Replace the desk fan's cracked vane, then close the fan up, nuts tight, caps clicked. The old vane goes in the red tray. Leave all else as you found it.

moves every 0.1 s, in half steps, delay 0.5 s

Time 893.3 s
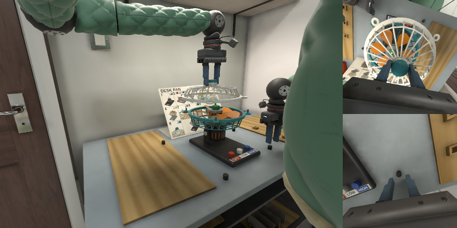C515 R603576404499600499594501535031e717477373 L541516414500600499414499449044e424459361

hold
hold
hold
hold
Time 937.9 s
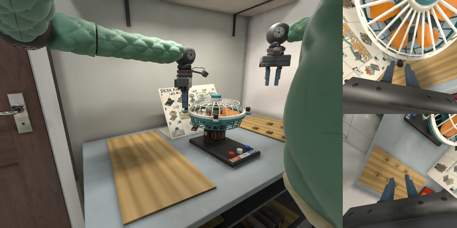C515 R616521439499600500403500525027e722454370 L514539426499600500475500403028e411467351

L469474425e462494457
L481498452e482508478
L491504476e492508491
Le500510500
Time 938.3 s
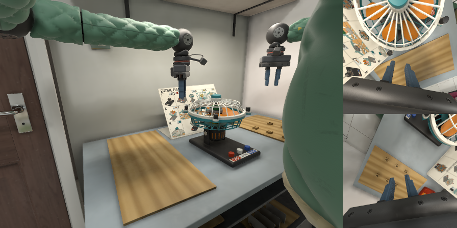C515 R616521438499600500403500525027e722453370 L508524412499600501475501403028e400460341

Re492494509
Le504502505
Re490512510
Le505496507
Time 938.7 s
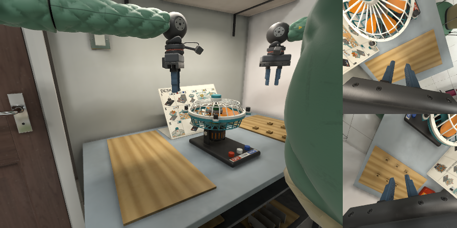C515 R616521438499600500403500525027e722455370 L503520398500600501475501403028e394460333

Re491514511
Le503498506
Re491496511
hold
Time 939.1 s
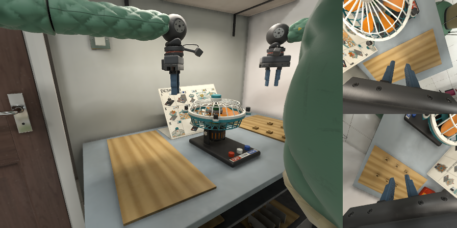C515 R616522439499600500403500525027e722453370 L503521398500600500475500403028e394460333

hold
hold
hold
hold
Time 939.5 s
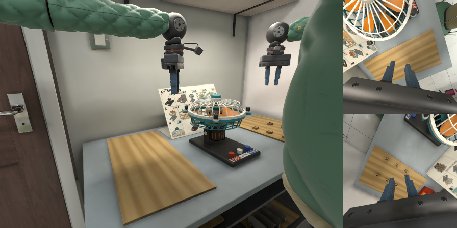C515 R615520439499600500403499525027e722455370 L503520398500600500475500403028e394458333

hold
L498498496
hold
hold
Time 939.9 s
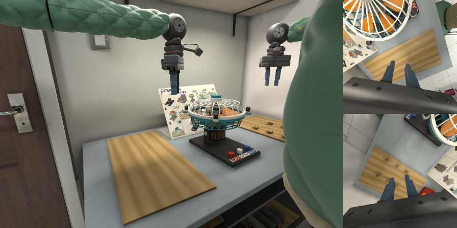C515 R616521439499600500403500525027e722454370 L503521398500600500475500403028e394458333

hold
hold
hold
hold
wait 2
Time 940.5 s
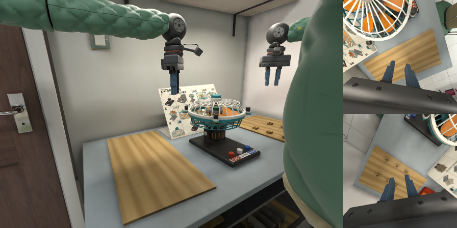C515 R616521439499600500403500525027e722454370 L502521398500600500475500403028e394458333

hold
hold
hold
hold
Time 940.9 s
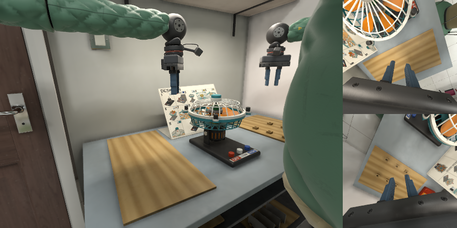C515 R616521439499600500403500525027e722454370 L502521398500600500475500403028e394458333

done
